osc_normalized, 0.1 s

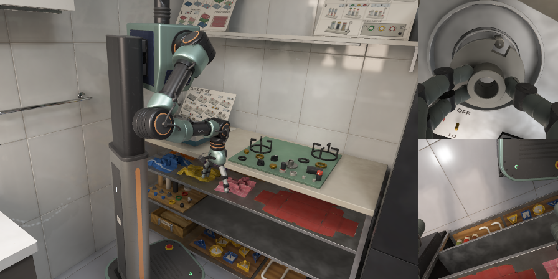R 153 -275 868, 0 0 -100, 0 100 0, 126, tips 0 -75 146, 12 74 147, -12 74 147. L 439 637 926, 0 0 -100, 66 -75 0, 29, tips 0 23 145, 12 -23 146, -12 -23 147. Base. Camera -511 -1131 1446, 55 76 -34, 82 -57 5

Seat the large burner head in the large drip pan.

[0.000, 0.000, 0.000, 0.000, 0.000, 0.000, -1.00, 0.000, 0.000, 0.000, 0.000, 0.000, 0.000, 0.000, 0.000, 0.000, 0.000, 0.000, 0.000, 0.000, 0.000, 0.000, 0.76, 0.000, 0.000, 0.000, 0.000, 0.000, 0.000, 0.000, 0.000, 0.000, 0.000, 0.000, 0.000]
